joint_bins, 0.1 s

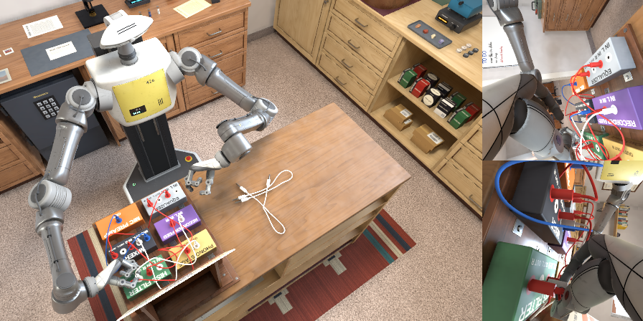R joints 62 50 -39 43 133 -96 -154, 730 -315 83, 51 68 -53, -78 62 5, 0, tips 18 40 121, 19 63 123, 7 49 68, -11 46 61. L joints 56 40 -32 111 102 -65 -89, 600 -14 202, 51 -62 -59, 77 64 0, 12, tips 17 -31 122, 18 -71 123, 7 -47 80, -11 -44 71. Torso joints 680. Base. Camera 1171 -192 1288, -47 30 -83, 52 85 2

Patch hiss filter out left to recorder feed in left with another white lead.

128 127 128 126 127 128 127 0 128 128 128 128 128 128 128 128 128 128 128 128 128 128 128 127 128 128 128 29 128 128 128 128 128 128 128 128 128 128 128 128 128 128 128 128
